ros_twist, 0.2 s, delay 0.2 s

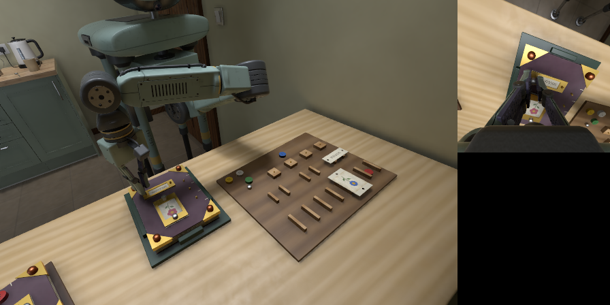R 503 -301 938, 0 0 -100, -21 98 0, 9. Base. Camera 1003 -375 1324, -66 48 -58, 64 76 -10

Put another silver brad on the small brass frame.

twist: {linear: {x: 0.003, y: -0.001, z: -0.021}, angular: {x: 0.00, y: 0.00, z: 0.00}}
gripper: {position: 0.000}
cmd_vel: {linear: {x: 0.000, y: 0.000}, angular: {z: 0.00}}
